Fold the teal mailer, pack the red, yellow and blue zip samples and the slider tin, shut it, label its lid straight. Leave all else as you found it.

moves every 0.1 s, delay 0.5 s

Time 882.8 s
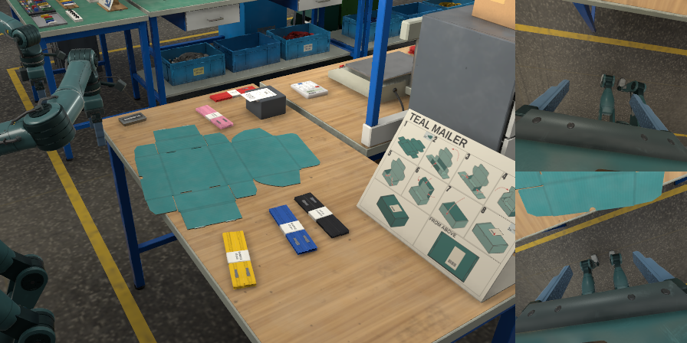C532 R385667572500600500542500409110e387623498 L324671633500600500543500410110e257594660

hold
R500497500 L500497500
R500491500e500491500 L500491500e500491500
R500482500e500482500 L500482500e500482500
R500476500e500477500 L500476500e500477500
R500473500e500476500 L500474500e499477499
R500476500e500477500 L500476500e499478499
R500479500e500479500 L500479500e500479500
R500485500e501482500 L500484500e502480501
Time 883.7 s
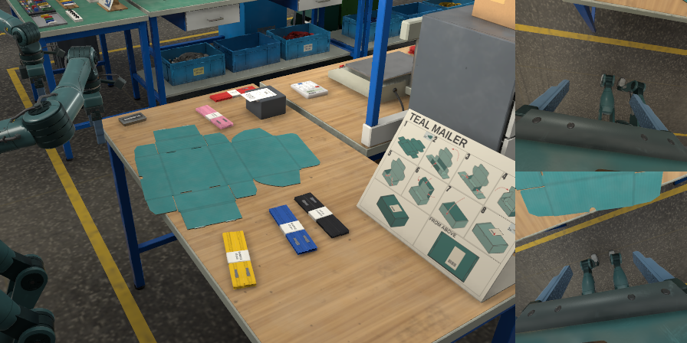C532 R385663572500600500542500409110e387619498 L324667633500600500543500410110e257590660

R500492500e501488500 L500492500e502487501
hold
hold
hold
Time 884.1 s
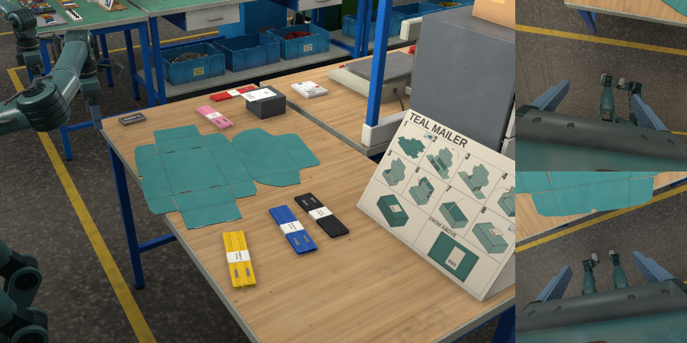C532 R385653572500600500542500409110e387609498 L324656633500600500543500410110e257581660

hold
hold
R499500501
R497500502501502502500
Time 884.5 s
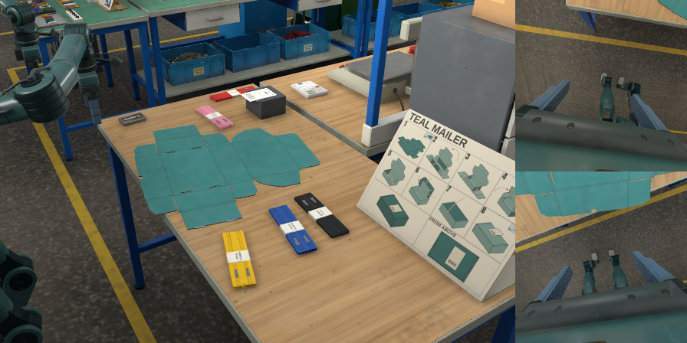C532 R385651572500600500542500409110e387606498 L324655633500600500543500410110e257578660

R494501503502504504500
R491502504503506506500
R487502506504509509500e501503497
R484501508505512511500e501503497
R481500510505514514500e501504497
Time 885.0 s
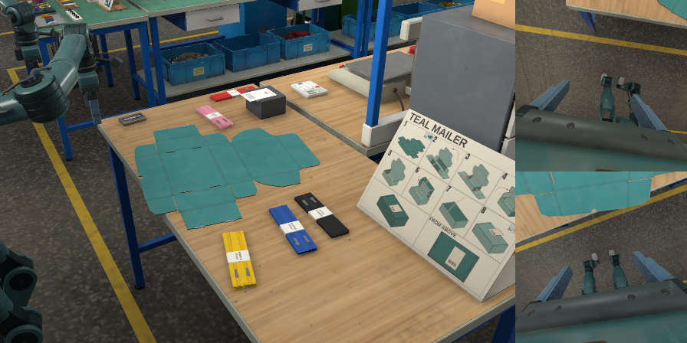C532 R384651573499600500541501409110e387606498 L324654633500600500543500410110e257578660

R478499512505516517500e501505497
R475497514505519520500e501506496
R474494515504521522500e501507495
R473489516503523525500e501508494
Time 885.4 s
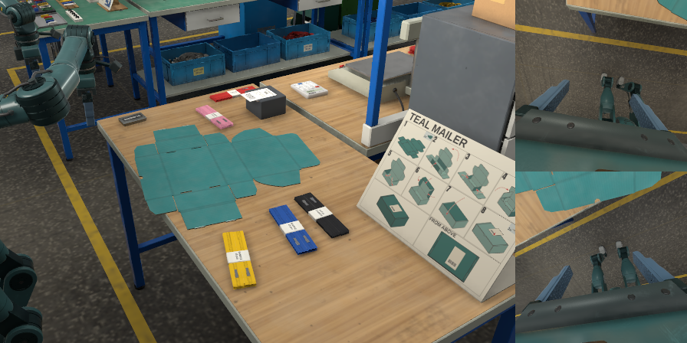C532 R379652575488599507529510405110e387608497 L324654633500600500543500410110e257577660

R474484518501526528500e501508494
R475480519499528532500e502512495
R478475520497529536500e502513494
R482470520495529539500e501511492
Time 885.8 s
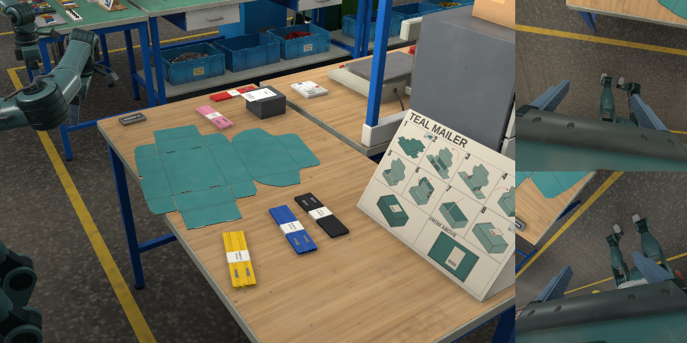C532 R369650581465591520498521402110e388610496 L324654633500600500543500410110e257578660

R488465521492530542500e501512492
R496462521489530546500e500512490
R505461520487529550500e500512491 Le500501500
R514461520485527554500e500514491
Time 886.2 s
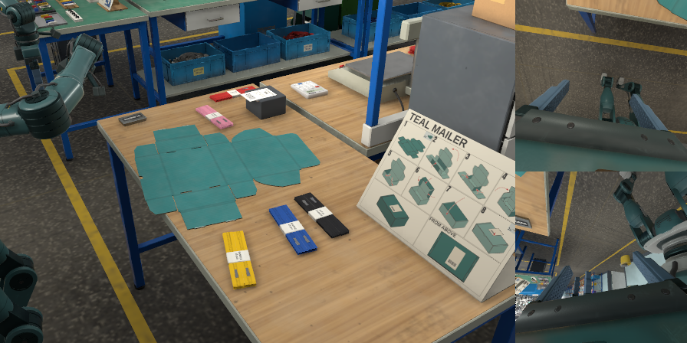C532 R358642589439569539452508412110e388614493 L324654633500600500543500410110e257577660

R524460519483525557500
R533467516482523559500
R543471514481522563500
R549478510482519564500
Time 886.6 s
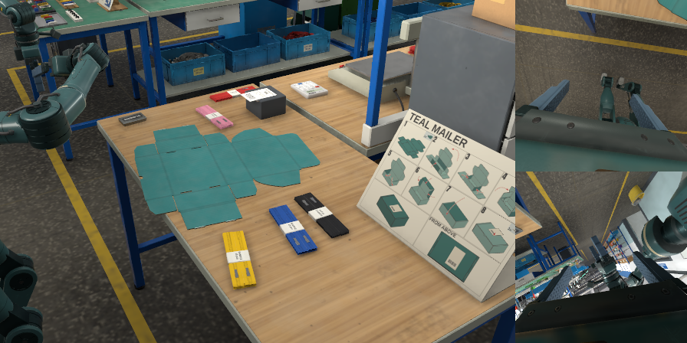C532 R356627598428531562432454443110e388619490 L324655633500600500543500410110e257578660

R554484505483518564500
R557488498485518564500
R556491491486518562500
R552494483488518559500
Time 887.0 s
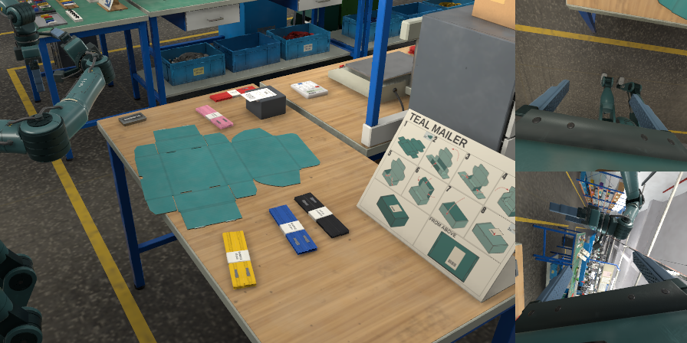C532 R370611605445492583485403480110e388624486 L324654633500600500543500410110e258577661

R545497475489519554500
R538502469491520552500
R531510467492521549500e490487473
R527523467492521547500e491490478
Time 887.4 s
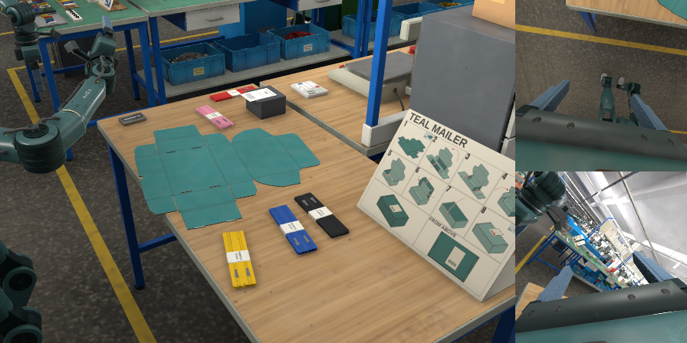C532 R393606605486479597569427494110e387625478 L324654633500600500543500410110e257577661

R523535469491522542500e492491482
R517550473487521537500e496497492
R511562476483519533500
R503568478480515529500
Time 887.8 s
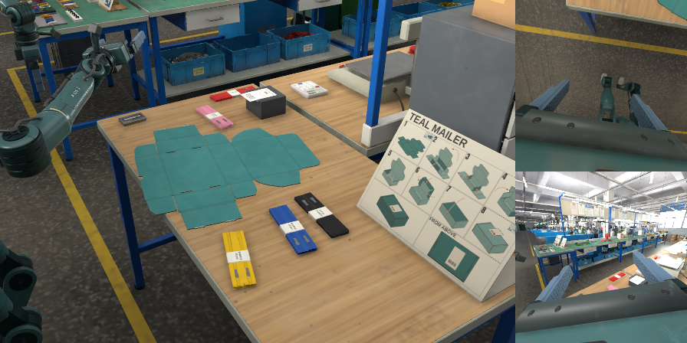C532 R410606592525497597597494475110e383620466 L324654633500600500543500410110e257577661

R495572477477512527500
R488567476476510524500
R483561474476508522500e504506508
R478553472477506520500e504509509
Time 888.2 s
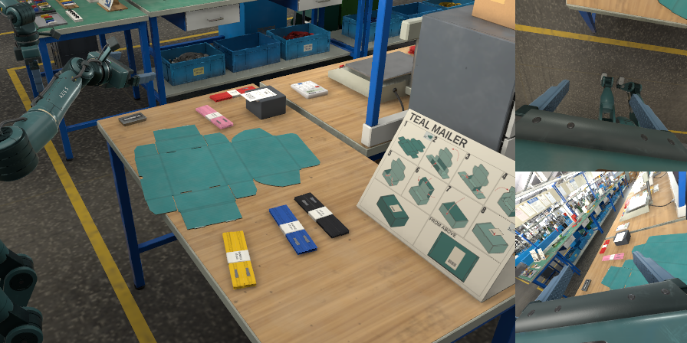C532 R417626581545533583575537445110e381618462 L324654633500600500543500410110e257577660

R476546472478505519500
R474539472479504517500
R475532473481502516500
R476525475483501514500
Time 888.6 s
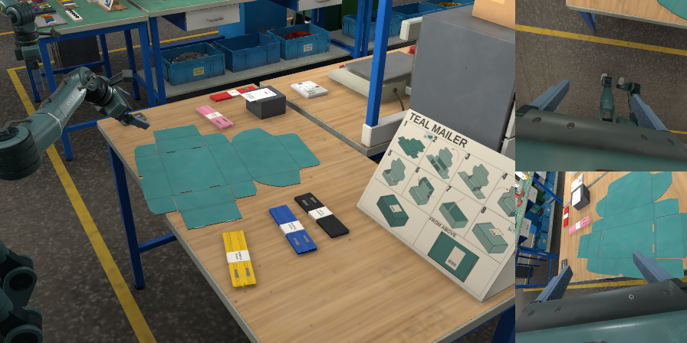C532 R413655571536573558550538422110e383620464 L324654633500600500543500410110e257578660

R479519478485501512500
R481515480487501510500
R484511484489500508500
R487508487492500507500e501506504
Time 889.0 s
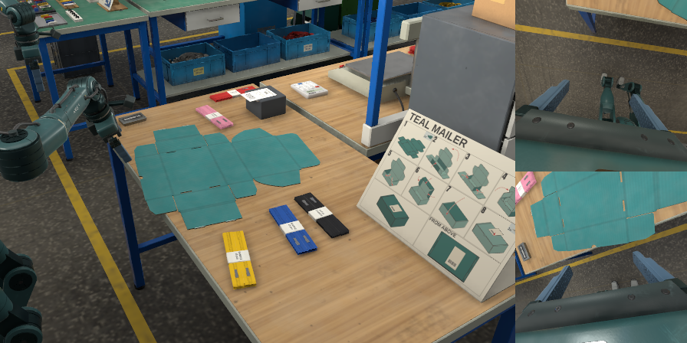C532 R403672559517593531537523410110e384622467 L324654633500600500543500410110e257577661

R491505491494500505500
R495502494496500503500
R497500498
hold
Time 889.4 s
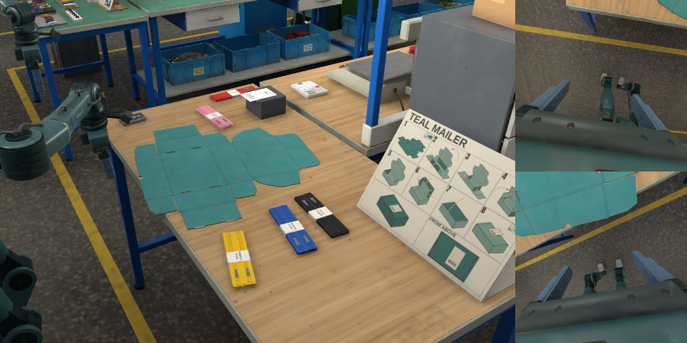C532 R395679550503599513533511406110e384623469 L324654633500600500543500410110e257577661

hold
hold
L500500499500499500500
L500500498498497500500
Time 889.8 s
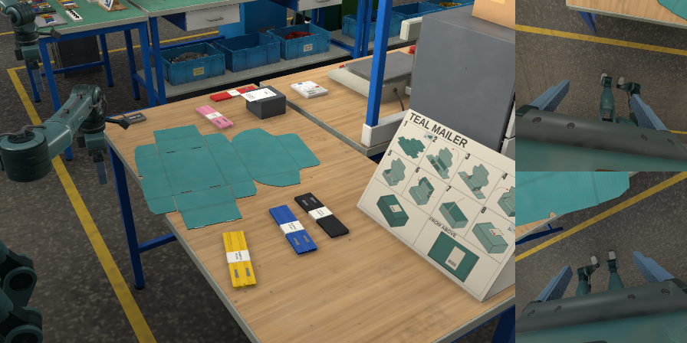C532 R392680548498600507533507406110e385624470 L324654633500600500543500410110e257578660

L500500497495493499500
L500500495492488498500e491504502
R500500500 L501499492488484498500e488504502
L502498490485480498500e486507503
L505496488481475497500e484511505
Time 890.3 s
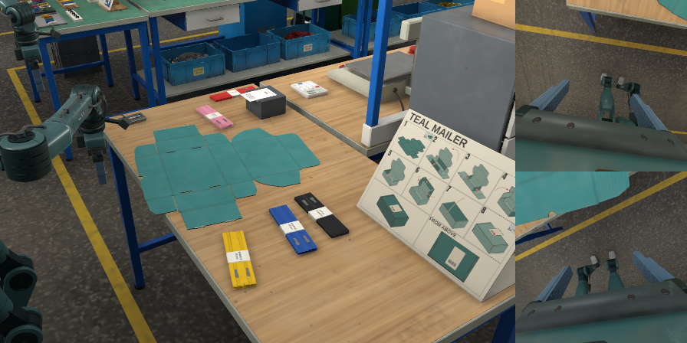C532 R392680548498600507533507406110e385624470 L324654632500600499544499410110e257578660

L507493487478470498500e481514506
L510490487474467499500e480516506
L515486487470464500500e479519506
L519481489466461501500e479522506
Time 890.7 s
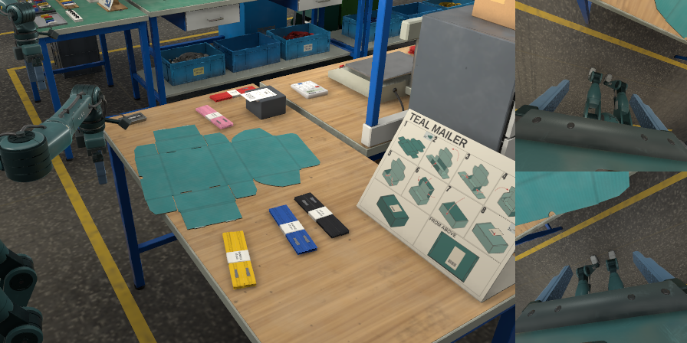C532 R392680548498600507533507406110e385624470 L324654629505598483563484424110e253580662

L522476493461459504500e478526507
L525472500455458506500e479530507
L528469507450458509500e481534507
L530469515446459512500e484538507
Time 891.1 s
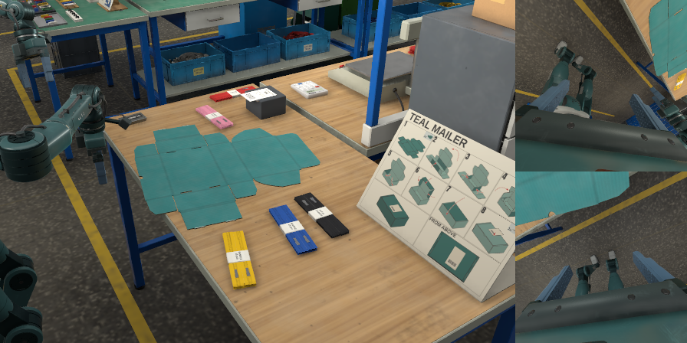C532 R392680548498600507533507406110e385624470 L329650624522586454589463473110e244587664

L531471524441461515500e488539506
L531476532435464517500e492543506
L530485538431468520500e495544505
L530497540428473522500
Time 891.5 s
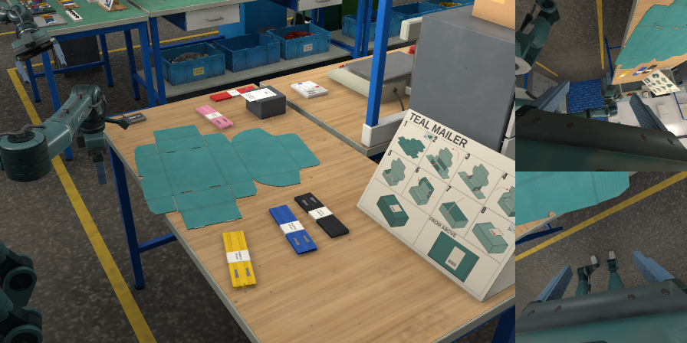C532 R392680548498600507533507406110e385624470 L339639623553552433584479550110e236599667

L530511538426478524500e509545505
L532525532422482527500e514545503
L533538520422487529500e521541503
L533553505423490532500e527541501
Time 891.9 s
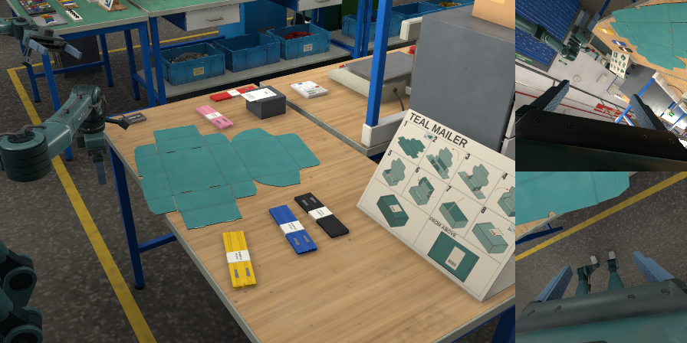C532 R392680548498600507533507406110e385624470 L352629636582508443542560568110e232616669

L534561489424493535500
L532564478431493538500
L527559475446493539500e539521500
L520549479463493537500e537510501
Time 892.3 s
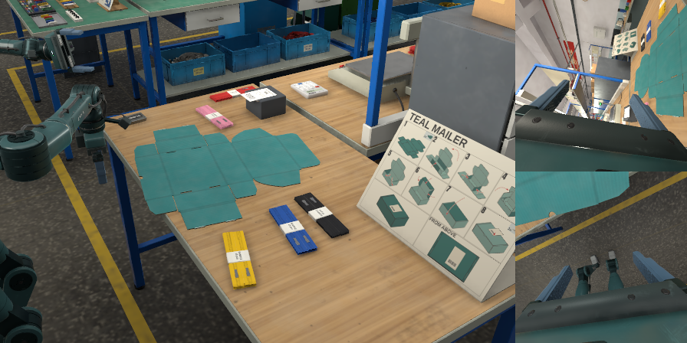C532 R392680548498600507533507406110e385624470 L365639648595494471499597475110e238634671

L513539484475493535500e535502501
L506532486483493533500e532497501
L501527487487494531500e532493501
L496523487490494530500e531492500
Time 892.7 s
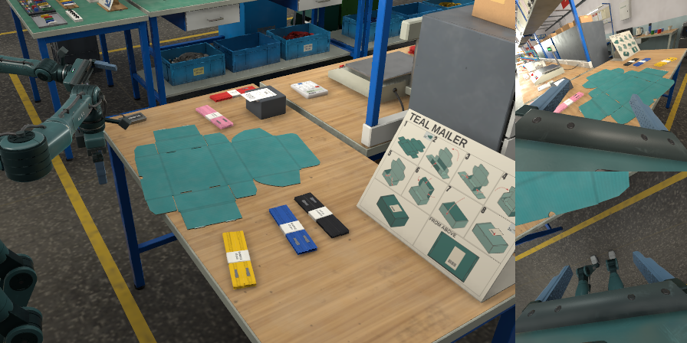C532 R392680548498600507533507406110e385624470 L378664641595522477472523407110e253648671

L492518488493493530500e530491499
L489513489495493529500e529488499
L486509491498493527500e528487498
L484505493500493525500e525486498
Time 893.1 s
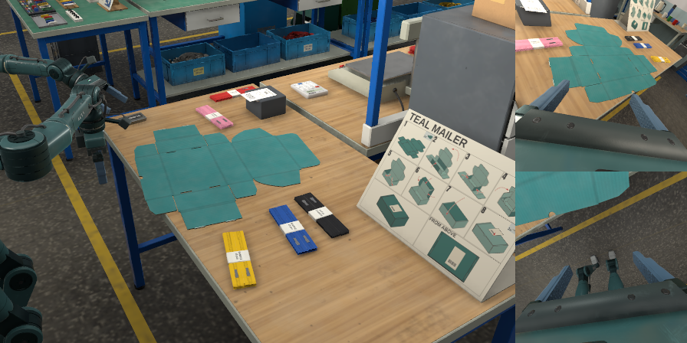C532 R392680548498600507533507406110e385624470 L382679634578557474482481403110e267647671

L483502495501493523500e523485497
L483499498502494521500e520485497
L483497499504494519500e518485497
L484495500505494517500e516486497
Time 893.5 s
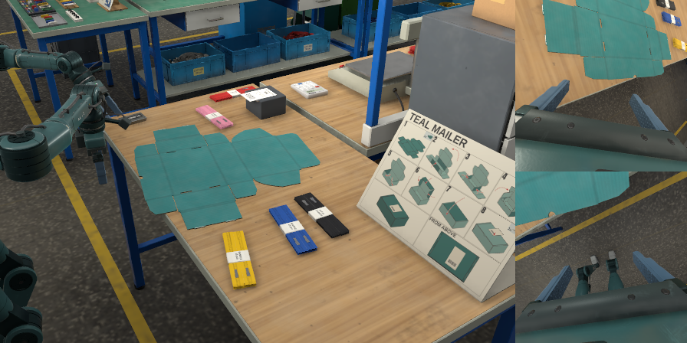C532 R392681548498600506533507406110e385624470 L377685630551583476503470405110e279643671

L486493501505495514500e513488497
L488493502504496512500e511490497
L489494503504496510500e510490497
L492495502503497508500e507492498
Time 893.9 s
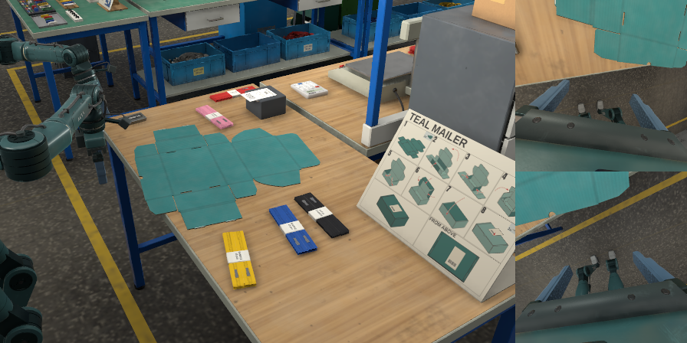C532 R392680548498600507533507406110e385624470 L370685629525595483521477405110e288636670

L494496501502498506500
L497497501502499504500
hold
hold
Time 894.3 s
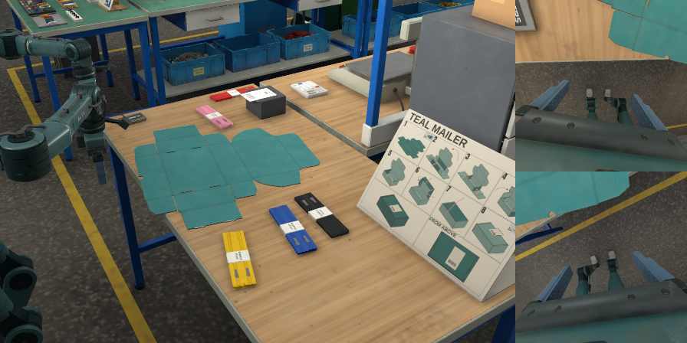C532 R392680548498600507533507406110e385624470 L364682630508599491531489406110e293632668

L499500500
hold
L500500500
B504499500
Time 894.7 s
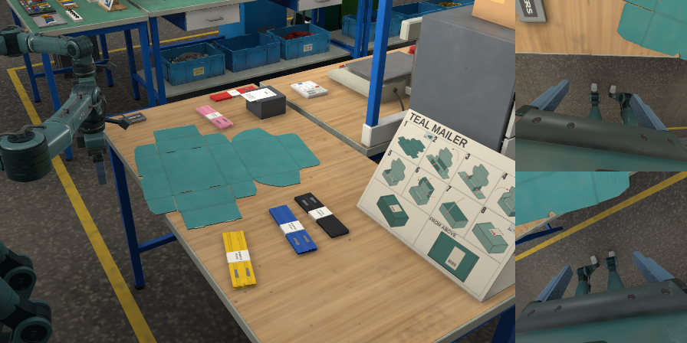C532 R392680548498600507533507406110e385624470 L363680630502600494533493406110e295630668

B513496499
R501501500 B526493499
B538490499
B548488498
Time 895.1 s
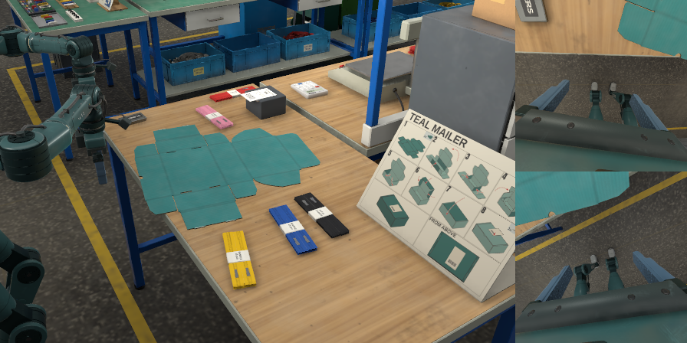C532 R392680548498600507533507406110e385624470 L363680630502600494533493406110e294630668

B555486498
B560484498
B564483498
B563483497
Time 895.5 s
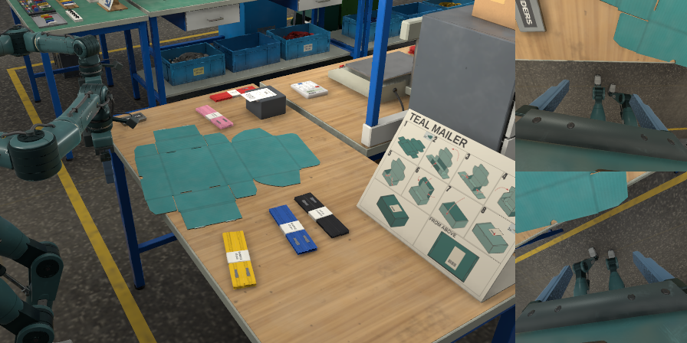C532 R401680549498600507533507406110e394624471 L372680631502600494533493406110e304630670

B561484497
B556485498
B549487498
B540489499
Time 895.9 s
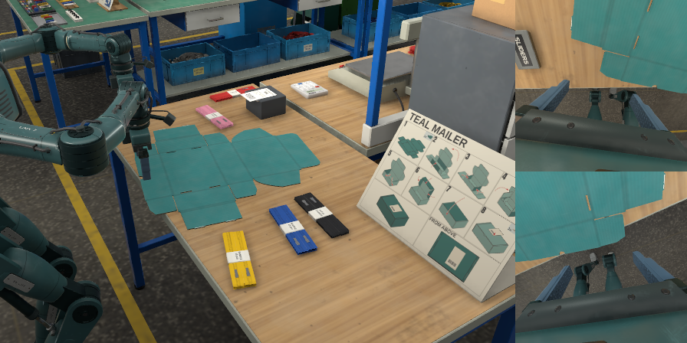C532 R427680553498600507532507406110e419624475 L399680636502600494532493406110e331630674

B528492499
B516496499
hold
hold
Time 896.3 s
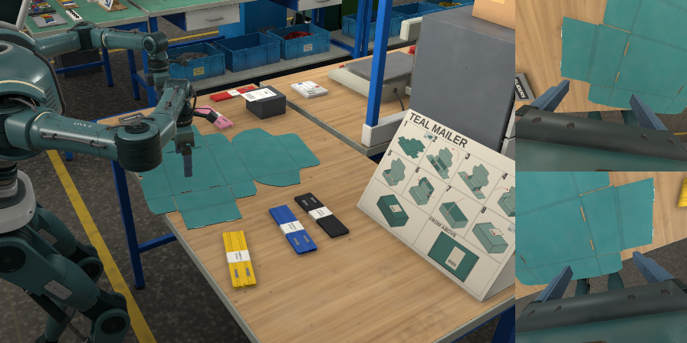C532 R452681557498600507531507405110e443624479 L424681639502600494532493405110e356630678

hold
hold
hold
hold
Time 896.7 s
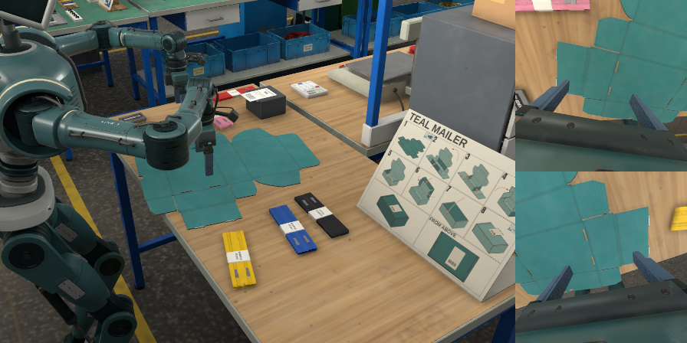C532 R460681558498600507531507405110e452624480 L433681641502600494531493405110e365630680

hold
R492514507499500500465 L497516489501500500465
R485528514498500499500 L494533477502500501500
R481535518497500499500 L493541472503500501500
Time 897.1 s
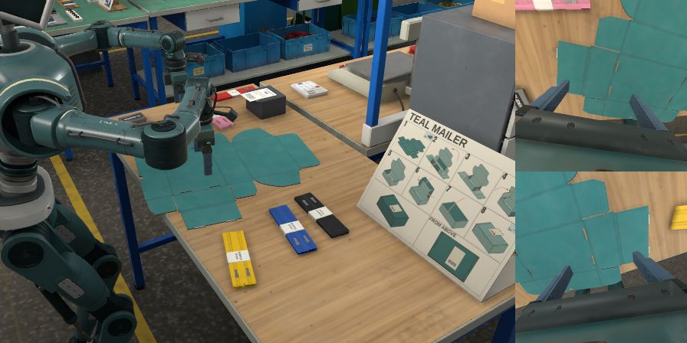C532 R460681558498600507531507405110e451624480 L432680641502600494531493405110e365630680

R482534518497500499500 L494540472503500501500
R482533517498500499500 L493539473502500501500
R483533516498500499500 L493539474502500501500
R488530511e501513518 L495536481502500500500
R493528507499500499500e500511512 L497534488
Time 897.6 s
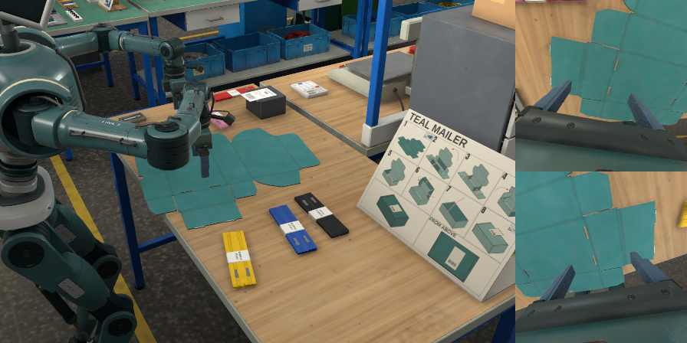C532 R456688561499600504531505405092e453628486 L431689634501600496531495405094e367635678

R497522503e499510507 L499526495
R499516501e499508503 L500517498500500500500
R501510500 L499517499
hold
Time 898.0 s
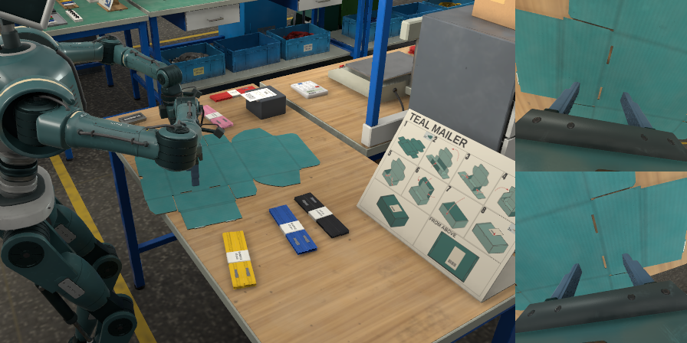C532 R449702568500600500531501405075e454635495 L428706623500600499531499405075e372644673

hold
R506507501499498501500 L501513499499499501500
R511508503499497501500 L503510500499497501500e501501499
R518509506499495500500 L506509501499494500500
